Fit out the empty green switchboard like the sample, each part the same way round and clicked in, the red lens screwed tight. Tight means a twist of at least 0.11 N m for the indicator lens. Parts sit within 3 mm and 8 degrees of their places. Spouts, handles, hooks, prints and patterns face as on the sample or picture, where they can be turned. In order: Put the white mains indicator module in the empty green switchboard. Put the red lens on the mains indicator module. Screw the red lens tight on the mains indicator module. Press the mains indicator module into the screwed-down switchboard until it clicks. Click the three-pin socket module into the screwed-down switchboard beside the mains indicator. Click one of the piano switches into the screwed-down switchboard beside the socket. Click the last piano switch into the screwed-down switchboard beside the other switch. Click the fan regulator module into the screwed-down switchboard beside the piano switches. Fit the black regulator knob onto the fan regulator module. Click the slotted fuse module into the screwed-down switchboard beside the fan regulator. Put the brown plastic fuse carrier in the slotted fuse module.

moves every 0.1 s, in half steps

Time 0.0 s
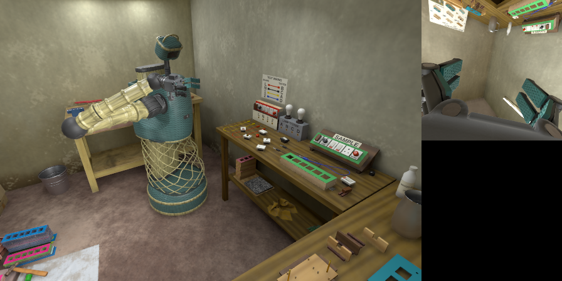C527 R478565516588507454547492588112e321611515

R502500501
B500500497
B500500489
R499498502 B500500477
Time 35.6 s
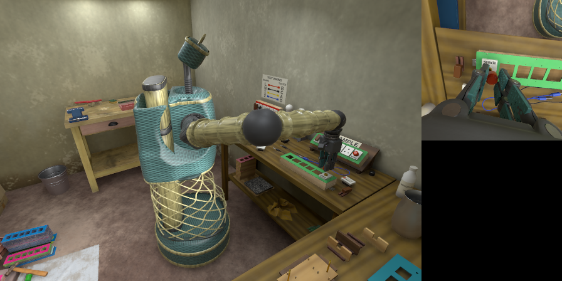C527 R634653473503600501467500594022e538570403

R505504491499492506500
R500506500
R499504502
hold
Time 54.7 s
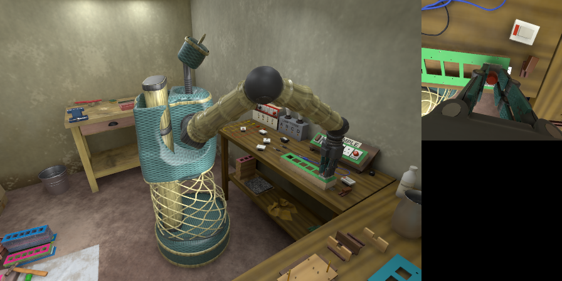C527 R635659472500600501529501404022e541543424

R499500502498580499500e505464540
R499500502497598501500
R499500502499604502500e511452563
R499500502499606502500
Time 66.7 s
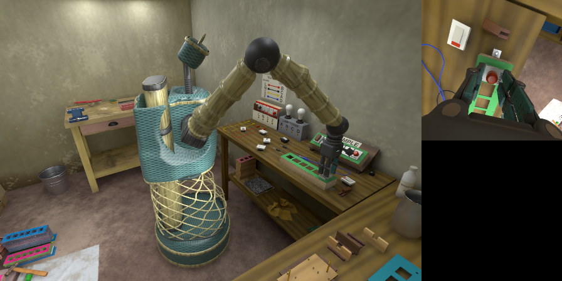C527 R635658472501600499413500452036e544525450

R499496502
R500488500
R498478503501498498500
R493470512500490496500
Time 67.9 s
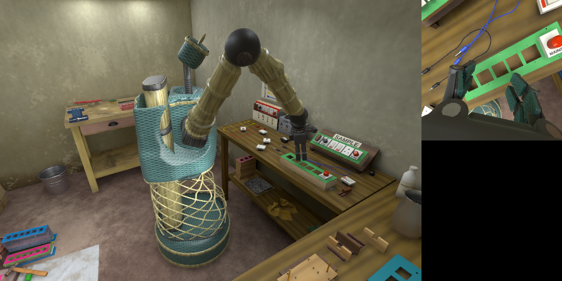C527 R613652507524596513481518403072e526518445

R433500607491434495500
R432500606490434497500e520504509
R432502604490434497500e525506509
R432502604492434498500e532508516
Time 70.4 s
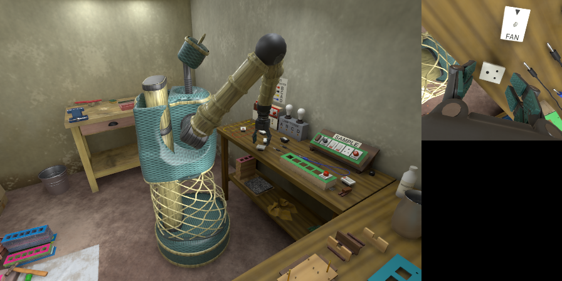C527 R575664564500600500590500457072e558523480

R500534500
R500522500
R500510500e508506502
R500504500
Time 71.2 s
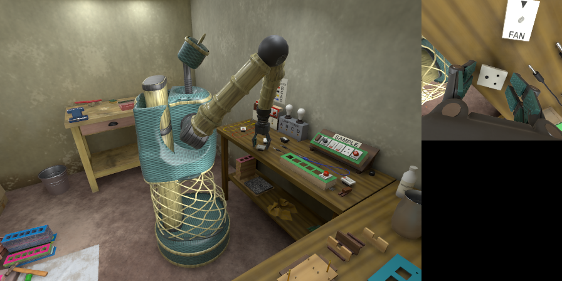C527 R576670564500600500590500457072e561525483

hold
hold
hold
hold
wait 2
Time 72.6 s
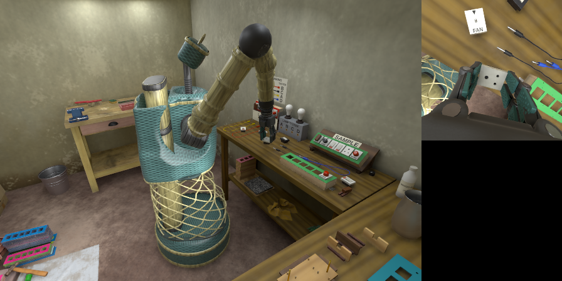C527 R584652552515599507568495427052e538513468

R562496409514566483500e433462506
R562498406510566490500e453474506
R562500406509568496500e469484506
R561500408510568499500e480492503
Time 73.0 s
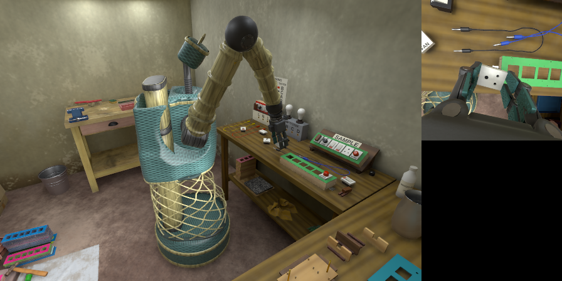C527 R597651532526596506524500403052e527508467

R562500406510566499500e488494500
R562500406509566500500
R561502408511566501500
R561500408511568504500e510508490
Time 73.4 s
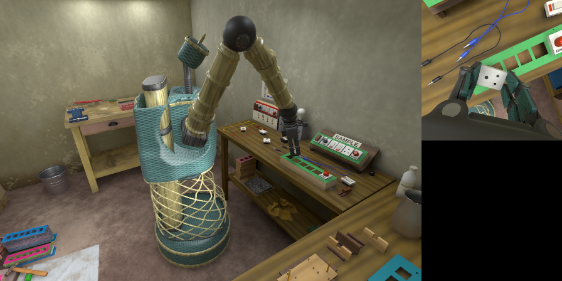C527 R611651511527596502474509404052e526508464

R560500405509568512500e523524467
R559502407510566519500
R555502414509564525500
R548502426507562529500
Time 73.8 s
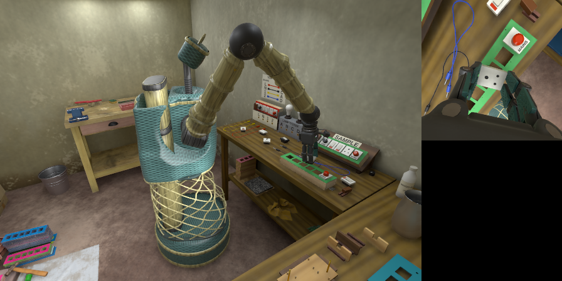C527 R623651491514599499430509430052e532515456

R534502448505548524500e541530484
R520504468503532515500
R510506483501518507500
R505506496
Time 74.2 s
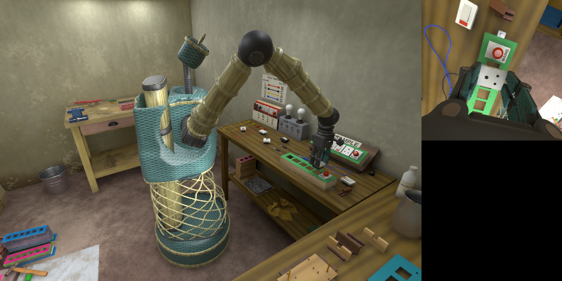C527 R629652482500600500413500451052e539519454

R499506502
R500504500500500500500
R500502500
hold
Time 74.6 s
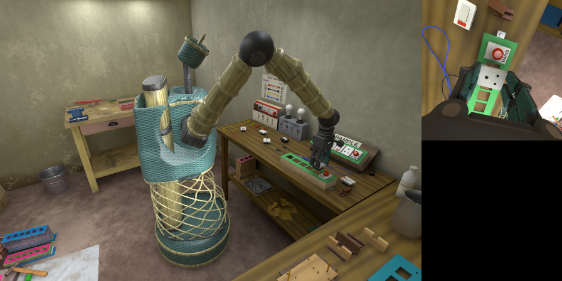C527 R629653482500600500412500452052e540520454

hold
hold
R500506500
R500512500
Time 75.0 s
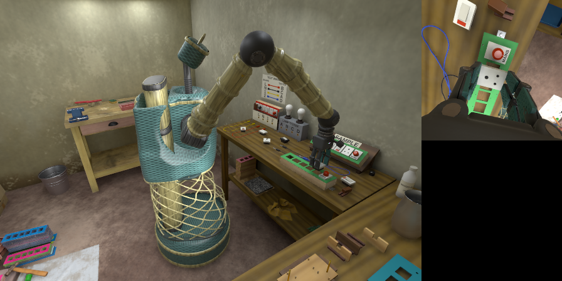C527 R629654482500600500412500452052e540520454

R502518501
R502520501
R500522500
R498522499
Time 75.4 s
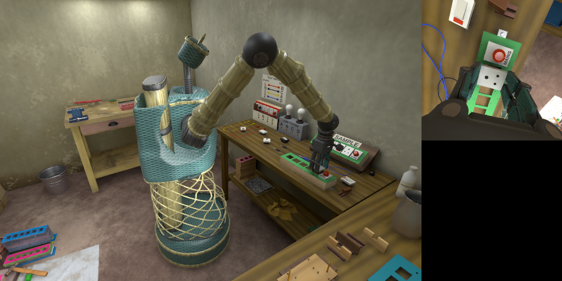C527 R629659482500600500412500452052e543521455

R500520500
R499520502e512512495
R499522502
R500524500
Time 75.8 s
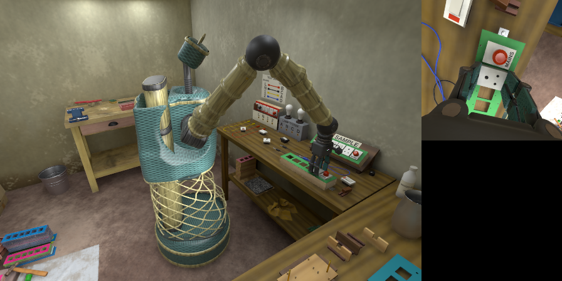C527 R629662482500600500412500452052e545523454

R499528502
R499538502
R500538500
R500528500
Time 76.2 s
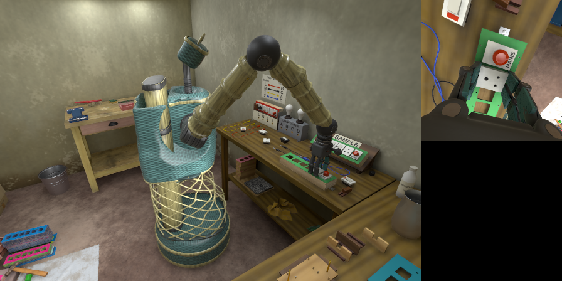C527 R629664482500600500412500452052e546524455

hold
hold
R500514500
R500502500500500500511
R500500500
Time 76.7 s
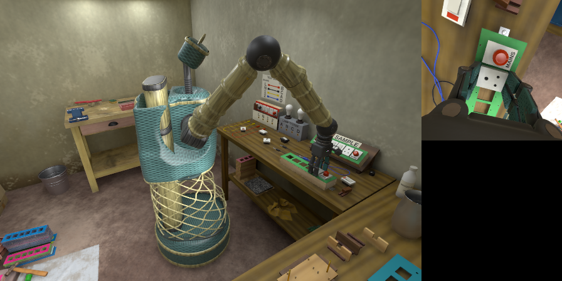C527 R629664482500600500412500452062e546523455

hold
hold
R500496500
R500492500
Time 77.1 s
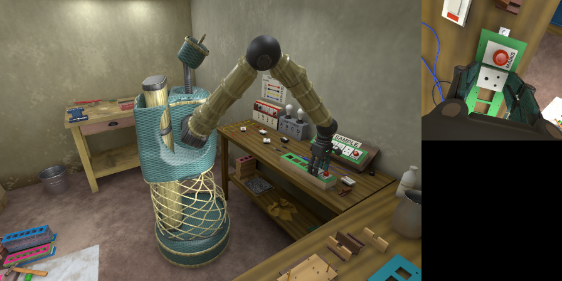C527 R629664482500600500412500452063e546523455

R500488500
R499480502
R499474502e484494491
R500478500
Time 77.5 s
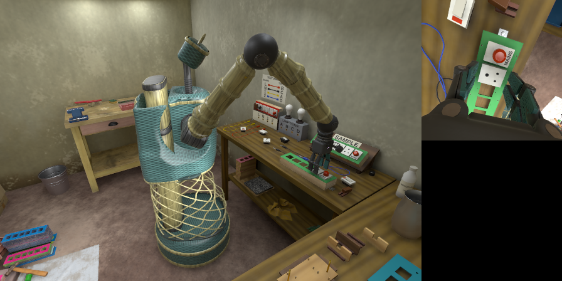C527 R629659482501600500412500452063e543522454

R498486499
R500494500
hold
R500500500499500502474
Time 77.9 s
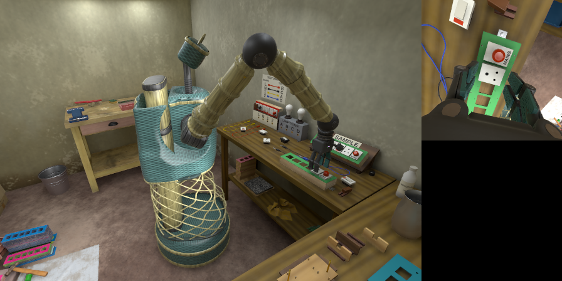C527 R629658482500600500412500452063e542521454

hold
hold
hold
hold
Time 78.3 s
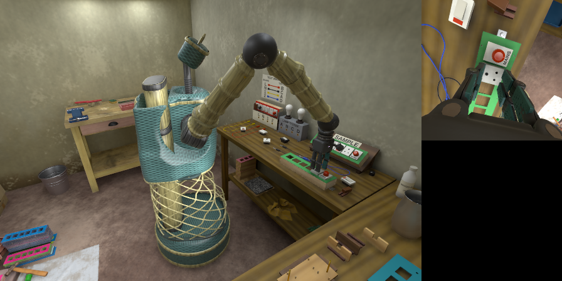C527 R629658482500600500412500452037e543522454

R499504502
R499508502
R500512500
R500512500
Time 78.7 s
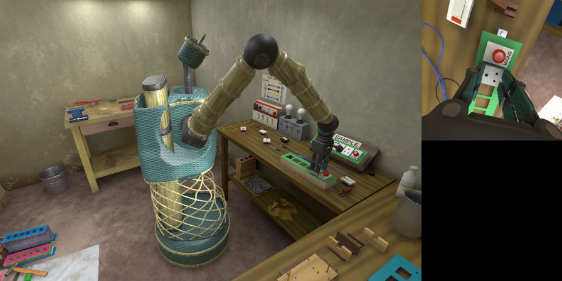C527 R629660482500600500412499452037e544522455

R500516500
R499520502
R499524502
R499534502
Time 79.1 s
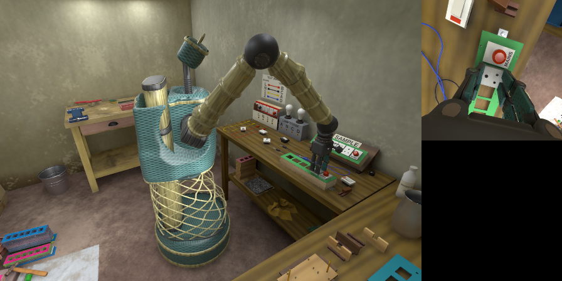C527 R629661482501600499412500452037e545522455

hold
hold
R498544499
R498552499502500501500
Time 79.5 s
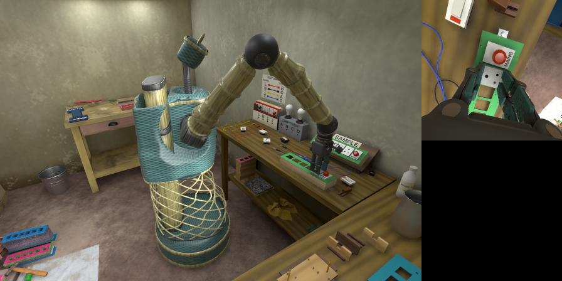C527 R629661482501600499412500452038e545522456

hold
R499552502
hold
hold
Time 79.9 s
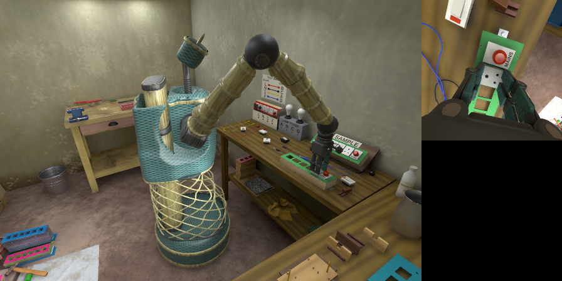C527 R629661482500600499412500452038e546523455

R497524501e505508491
R497500501e490500490
R497488501
R499480502
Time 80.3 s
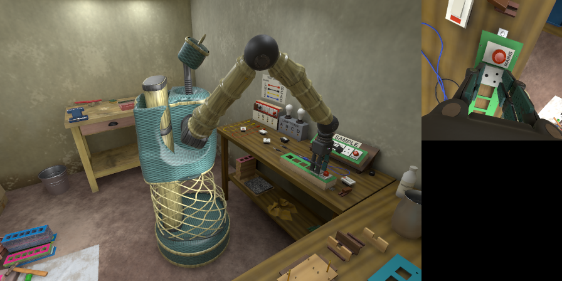C527 R629660482500600500412500452037e544523454

R501482503
hold
hold
hold
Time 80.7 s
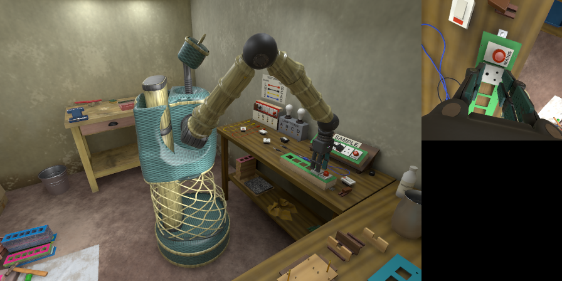C527 R629658482500600500412500452037e543522454

R499488502
R500476500499498497500
R505462498498490492500
R515456497496478486535
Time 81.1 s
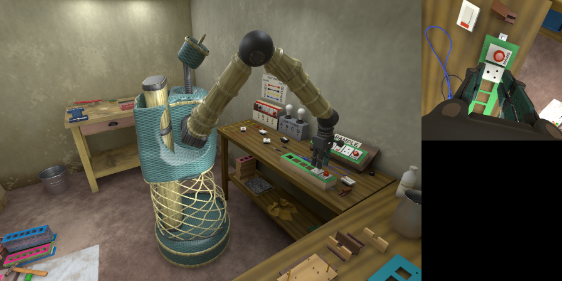C527 R630652482504600499415503447037e539520454

R533466491491458475500e472492484
R551486483486440467500e483504477
R565496479482426474500e504522468
R574500477478420486500e523540455
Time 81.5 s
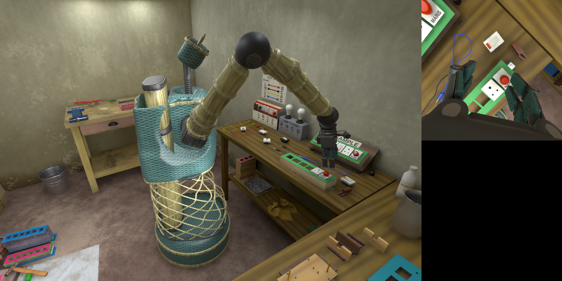C527 R642649478524597496451508413072e536520449

R578502475480420495500e536558444
R575502476481420505500e545570440
R567502478486424517500e554582445
R555506483492432527500e563582462
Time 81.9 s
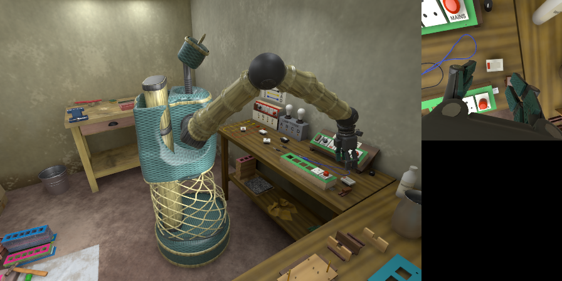C527 R657649473518598497507496400072e545535437

R542514487497444530500e564574481
R530520492501456528500e558562495
R515530497503472520500
R504536500
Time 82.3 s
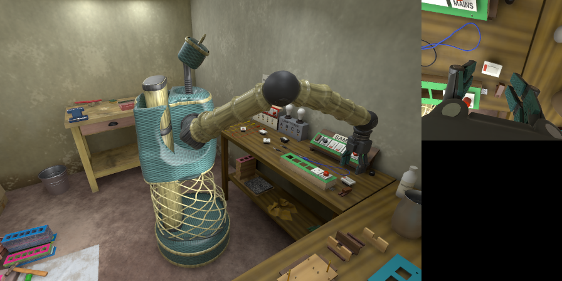C527 R663655471500600500535500406072e557549434

R500534500
R499528502
R501520503500500500500
R499512502
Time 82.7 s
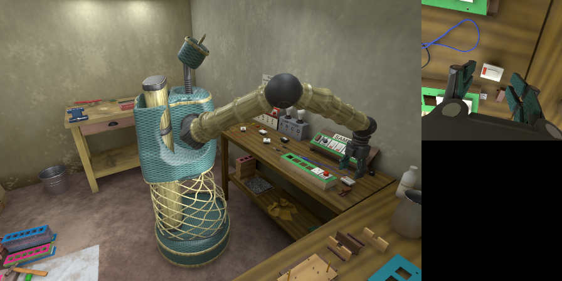C527 R663660471500600500535501406072e560552435

hold
hold
R500498500
R500500500
hold
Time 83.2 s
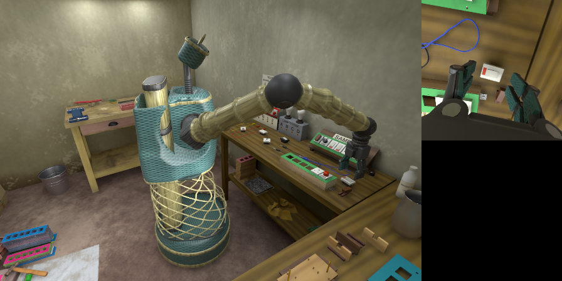C527 R663661471500600501535500406072e560552435

R500502500
R500504500
R500514500
R502526501
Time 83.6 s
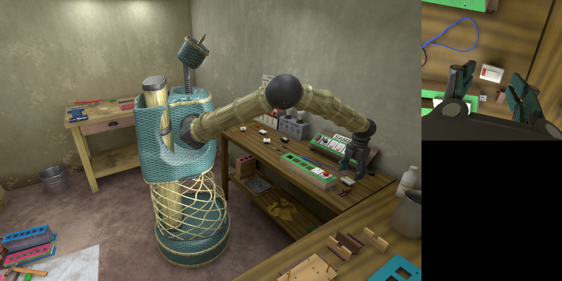C527 R663663471500600500535500406072e561552435

R502532501e511516497
R500534500e511516497
R498526499e508512498
R499514502
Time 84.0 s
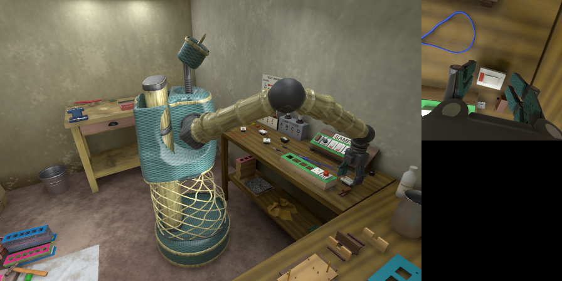C527 R663669471500600500535500406072e563555435

hold
hold
R500500500500498500466
hold
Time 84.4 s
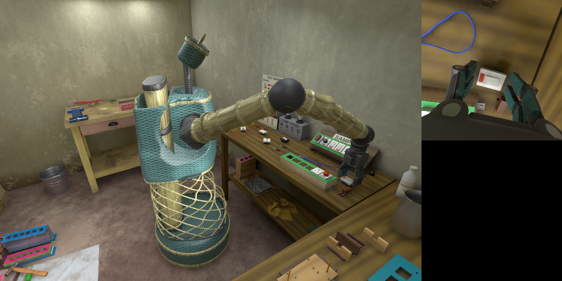C527 R663670471500600500536500407058e563556435

hold
hold
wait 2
R499490502
R499476502499500497500
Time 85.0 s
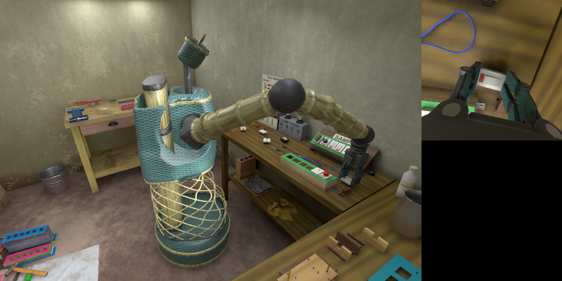C527 R663669471500600501536501407051e563555435

R494450506502492492500
R486428508504478484500e446474465
R471418516505458471500e418478438
R456424526504440461500e397490417
